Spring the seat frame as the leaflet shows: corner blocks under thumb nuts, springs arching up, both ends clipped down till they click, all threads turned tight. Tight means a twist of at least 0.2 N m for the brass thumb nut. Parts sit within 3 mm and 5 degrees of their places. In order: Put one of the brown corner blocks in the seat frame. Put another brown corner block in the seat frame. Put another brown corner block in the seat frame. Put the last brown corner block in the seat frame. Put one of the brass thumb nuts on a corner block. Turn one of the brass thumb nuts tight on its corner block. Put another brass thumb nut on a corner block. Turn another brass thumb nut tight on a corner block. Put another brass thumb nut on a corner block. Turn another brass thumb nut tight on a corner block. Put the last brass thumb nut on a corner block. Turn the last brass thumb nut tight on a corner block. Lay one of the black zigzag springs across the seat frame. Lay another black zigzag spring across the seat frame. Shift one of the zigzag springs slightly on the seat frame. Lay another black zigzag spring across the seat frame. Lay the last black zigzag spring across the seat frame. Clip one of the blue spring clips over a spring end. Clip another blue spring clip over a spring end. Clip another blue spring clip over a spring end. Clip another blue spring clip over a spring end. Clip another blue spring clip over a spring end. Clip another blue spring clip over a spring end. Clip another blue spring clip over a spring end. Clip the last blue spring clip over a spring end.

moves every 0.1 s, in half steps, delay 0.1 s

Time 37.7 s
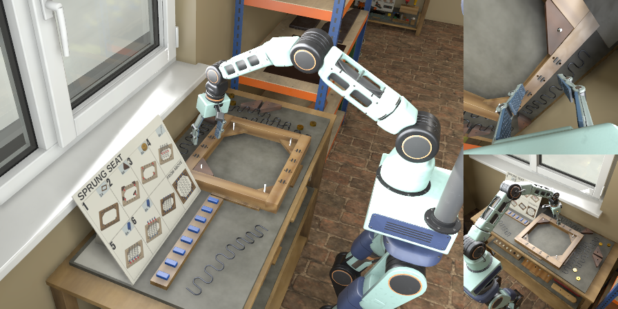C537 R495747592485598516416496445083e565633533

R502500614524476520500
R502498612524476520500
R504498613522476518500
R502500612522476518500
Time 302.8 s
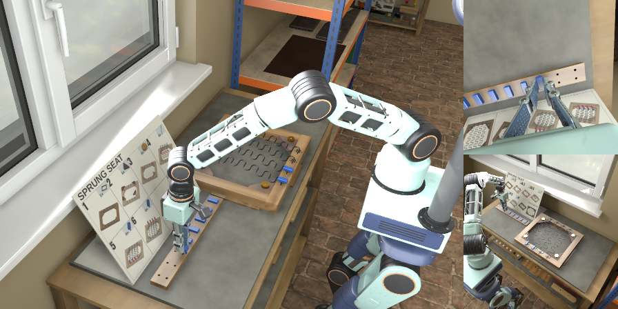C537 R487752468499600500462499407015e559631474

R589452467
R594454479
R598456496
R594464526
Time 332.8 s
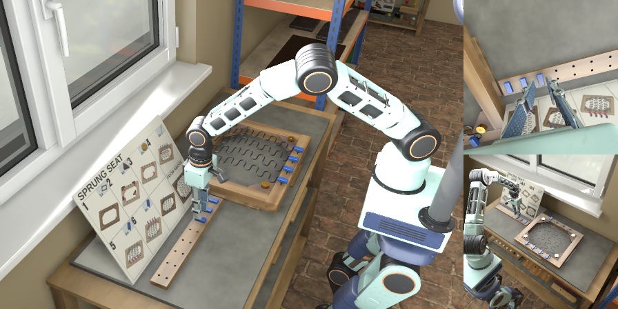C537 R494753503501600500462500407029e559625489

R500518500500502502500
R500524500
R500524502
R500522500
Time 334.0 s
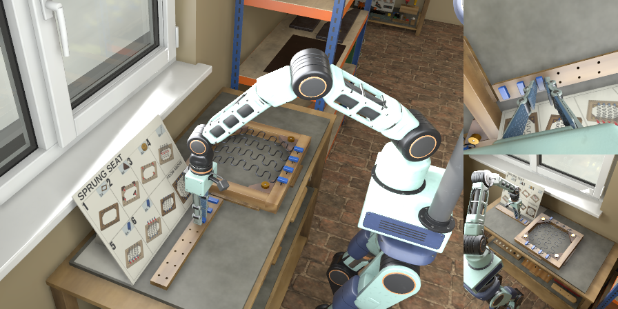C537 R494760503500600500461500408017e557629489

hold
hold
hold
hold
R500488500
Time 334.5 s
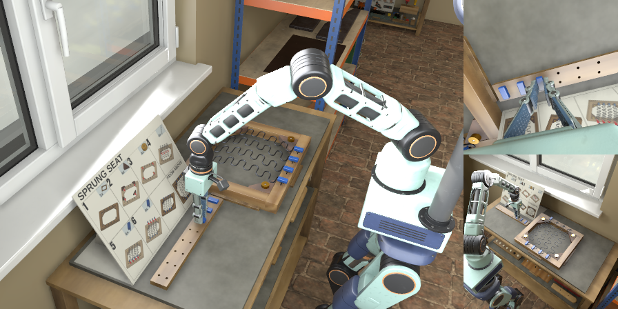C537 R494759503500600500461500408015e557629489

R501472502
R505454512
R511442523
R511434546
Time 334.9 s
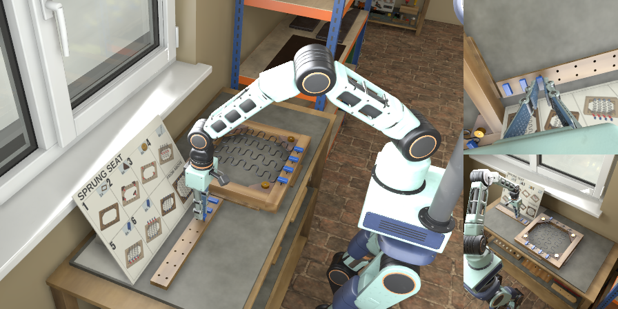C537 R495754504500600500461500408015e559625489

R509440568
R505460586
R501480595
R495494600
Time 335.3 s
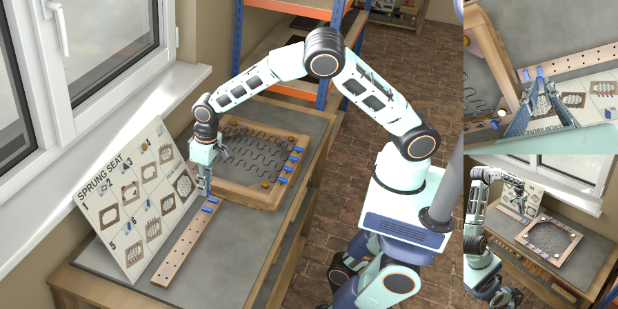C537 R497741518500600500461499408015e564618497

R494498604
R495500602e489520545
R494500604
R495500602502498500500
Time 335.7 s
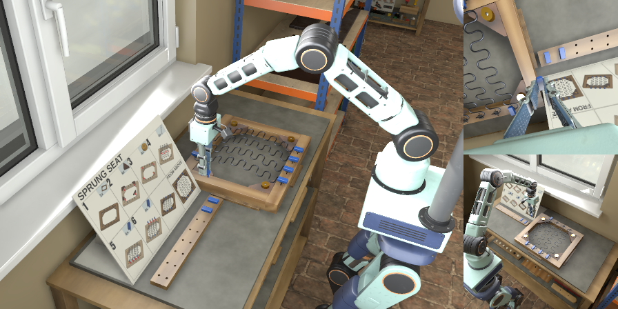C537 R496740540500600499461499408015e561621508

R494500604
R495500602
R495500602
R495502602
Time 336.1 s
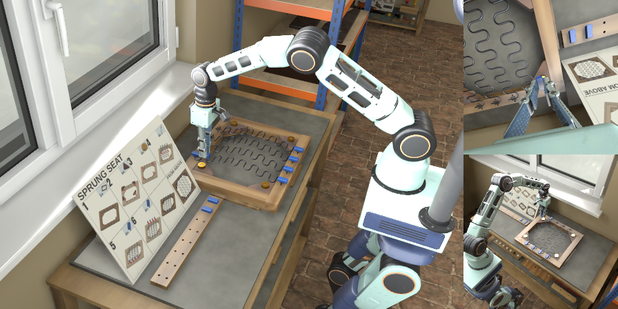C537 R494740566500600500462500407015e559631524

R495506602
R494518589
R494528573
R497532545
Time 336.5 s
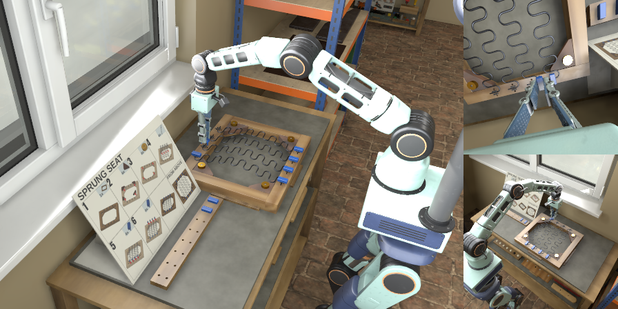C537 R493742584500600499462500407015e558640535

R497528518
R499516504
hold
hold
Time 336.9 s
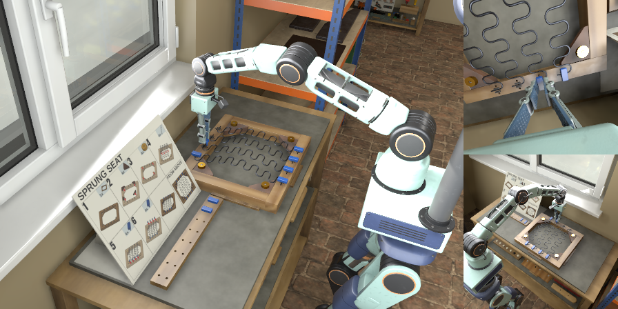C537 R493748590500600500462500407015e557647539

hold
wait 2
R500502500
R500506500
R500510500
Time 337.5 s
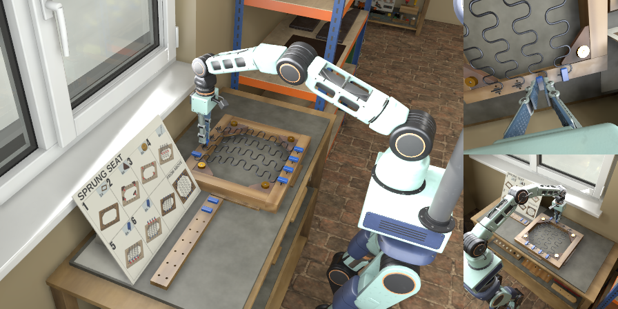C537 R493748590500600500462500407015e557647539

R500512500
R500512500
R500512500
R500512500
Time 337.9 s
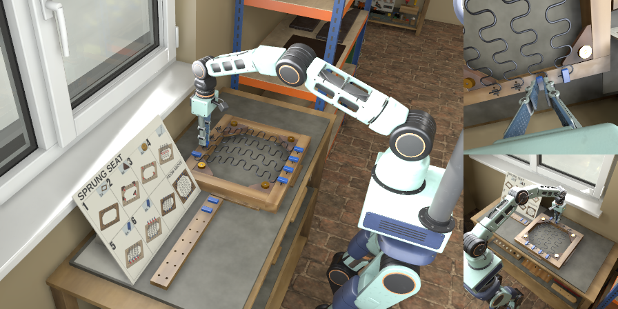C537 R493751590500600500462500407015e557648539

R500512500
R500510500
R500510500
R500516500
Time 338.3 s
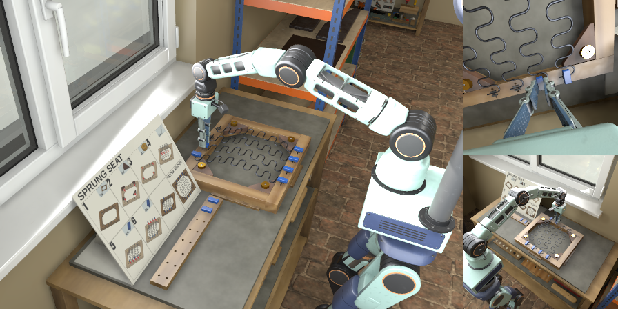C537 R493752591500600500462500407015e557649540

R500520500
R500526500
R498528500
R498530500
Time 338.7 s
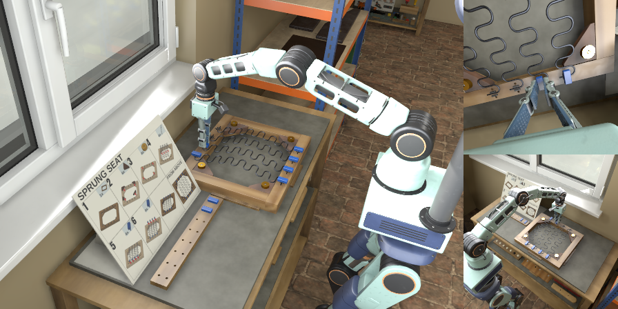C537 R493753591500600500462500407015e557650540

R498504501
hold
hold
hold
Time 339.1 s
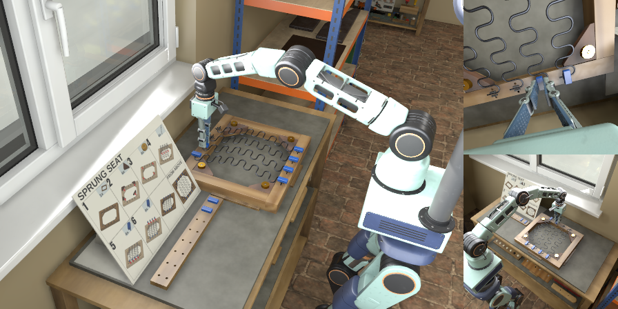C537 R493753591500600500462500407015e557649540

hold
hold
R500502500
hold
hold
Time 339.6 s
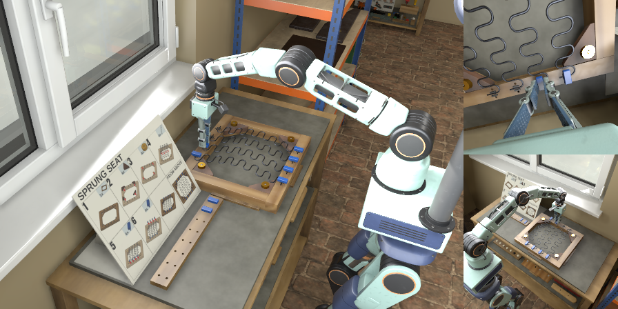C537 R493753591500600500462500407015e557649540

hold
R500500500
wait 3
R500500500500500500510
R500500500500500500509
hold
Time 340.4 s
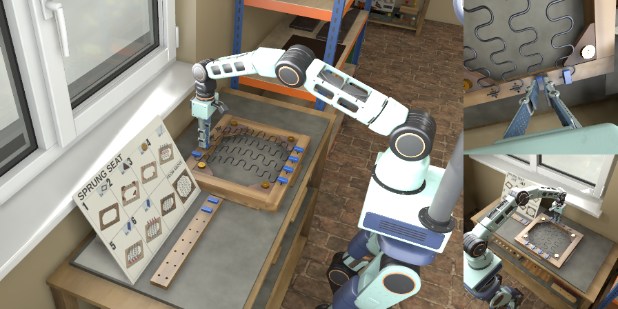C537 R493753591500600500462500407015e557649540

hold
hold
hold
R500490498
R500476494500502500505
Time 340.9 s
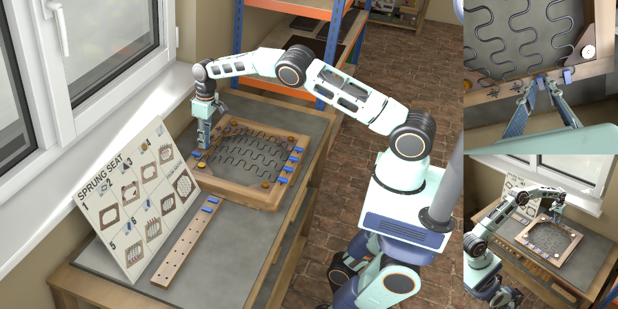C537 R493753591500600500462500407024e557649540

R503466472
R506464444
R509476418
R511492402
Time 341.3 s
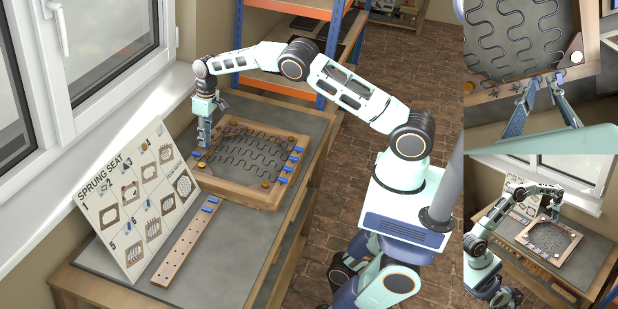C537 R494745582499600500461500408029e558637532

R513500394
R513500394
R512500396
R513500394
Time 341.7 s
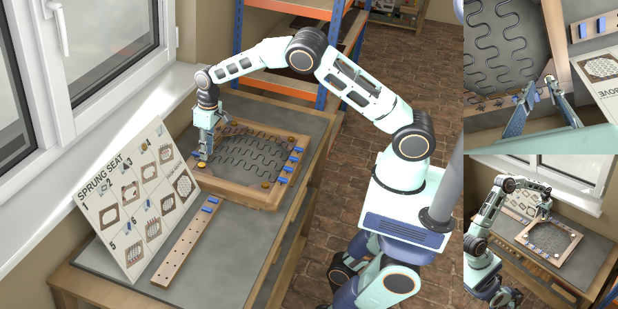C537 R496745562499600500461500408029e559628521

R513500394
R512500396
R511506393
R506512394e503492441
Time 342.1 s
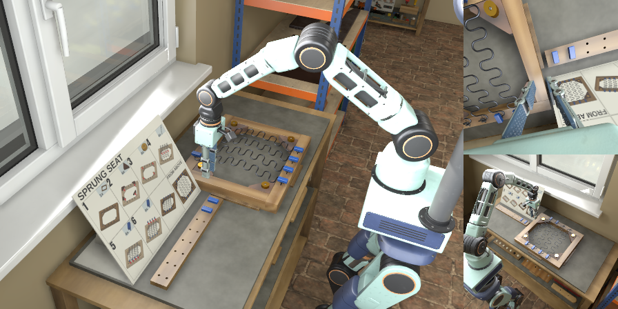C537 R499745539499600500461500408029e562621508

R499522407e495504445
R494530418
R493530445
R494522467
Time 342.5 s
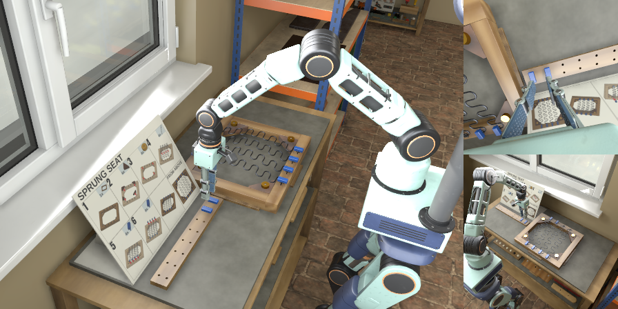C537 R499750516500600500461500408029e561621495

R495512486
hold
hold
hold
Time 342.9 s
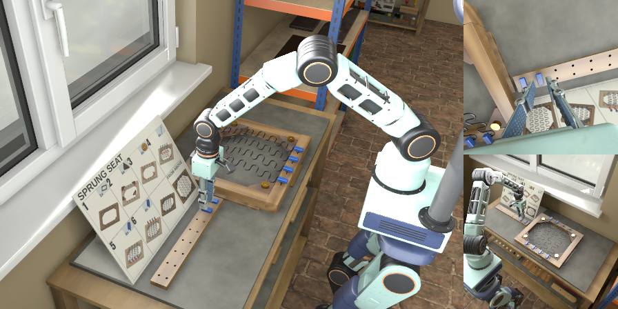C537 R498753513500600500461500408029e560623494

R501508502
R501518502
R502524500498498500500
R502524500
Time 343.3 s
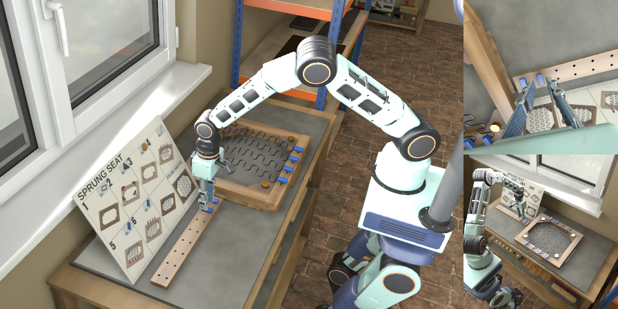C537 R499755514500600500461500408029e560623495

R500520502500500500500
R500516500
R500510500
hold
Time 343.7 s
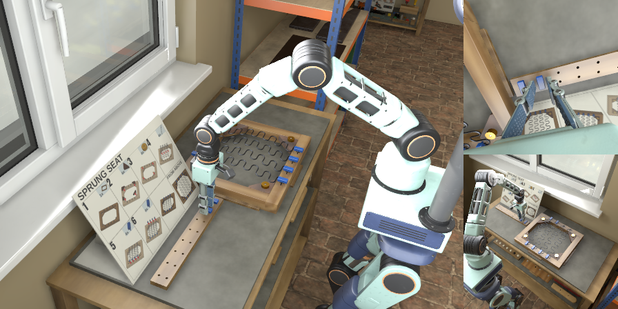C537 R499759514500600500462500408029e558626496

hold
R500500500500500500479
hold
hold
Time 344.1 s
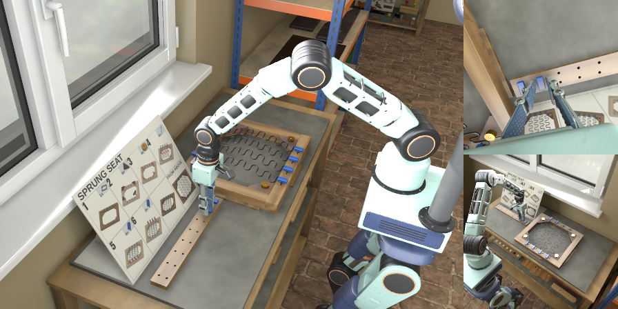C537 R499760514500600500462500408026e558626496

hold
hold
hold
hold
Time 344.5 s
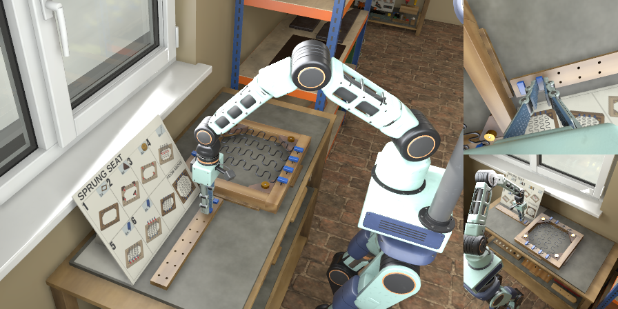C537 R499760514500600500462500408015e558626496

hold
R500486500
R500468502
R505446512
R511432523
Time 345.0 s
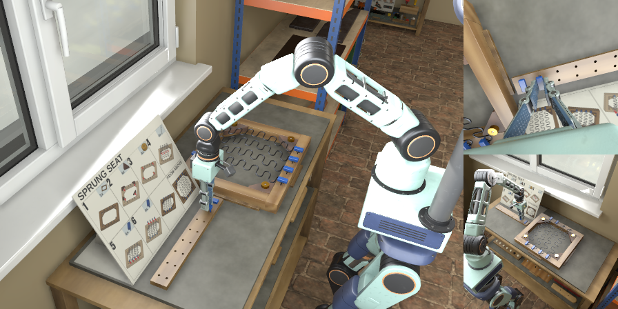C537 R499755514500600500462500408015e559624496

R514426543
R513428563
R511448585
R509470601
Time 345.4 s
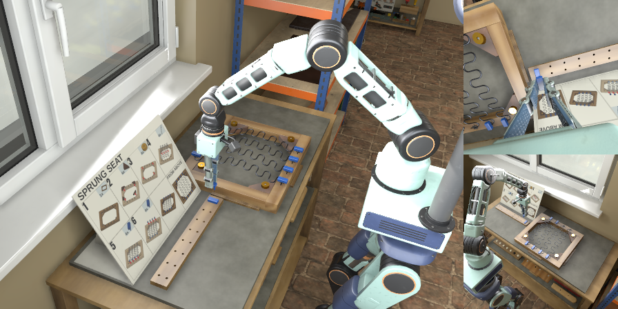C537 R501739525500600500462500408015e566615500

R506488607
R506498607
R506500607
R506500607
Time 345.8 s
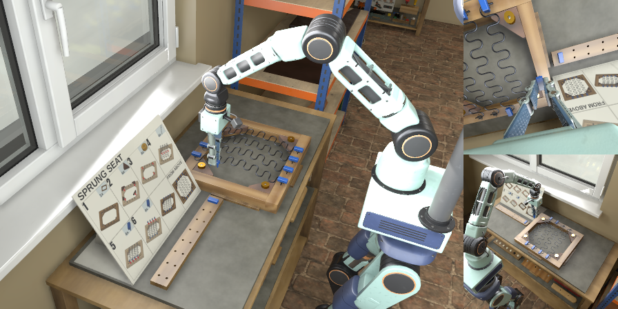C537 R503737549501600499462499408015e566616512

R505500609e492528549
R505502609502500500500
R503502608
R502504606
